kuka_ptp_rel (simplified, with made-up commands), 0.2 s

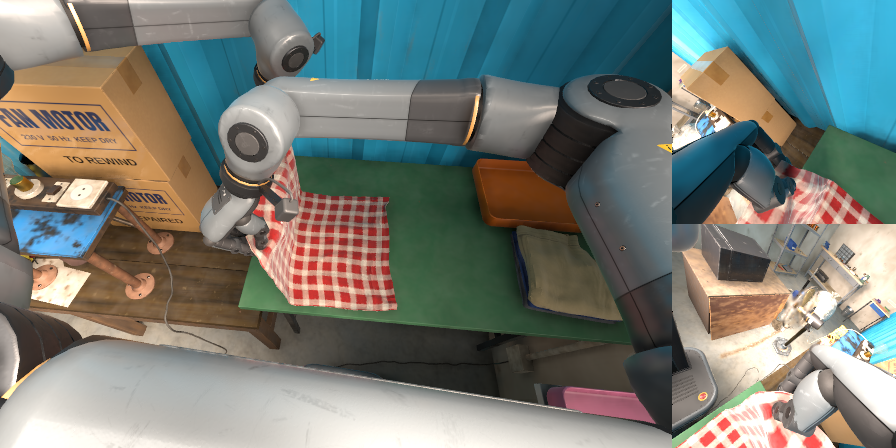R joints 86 21 -78 93 -78 62 148, 315 180 217, 7 -17 -98, -44 88 -19, 0, tips 17 32 122, 23 45 123, 6 45 123, -13 47 121. L joints 92 62 -92 88 -98 88 -63, 579 199 221, -6 -20 -98, -31 -93 21, 0, tips 17 -33 122, 23 -46 123, 6 -45 123, -13 -47 121. Torso joints 699. Base. Head 8 58. Camera 119 10 639, 52 7 -85, 14 -99 0

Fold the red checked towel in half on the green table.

R: PTP_REL {A1 0.42, A2 -1.89, A3 0.00, A4 -1.42, A5 0.28, A6 0.26, A7 -0.83}
L: PTP_REL {A1 -0.36, A2 2.51, A3 -0.14, A4 1.64, A5 0.01, A6 0.05, A7 0.77}
SET_base({forward 0.0, left 0.0, turn_left -1.84})
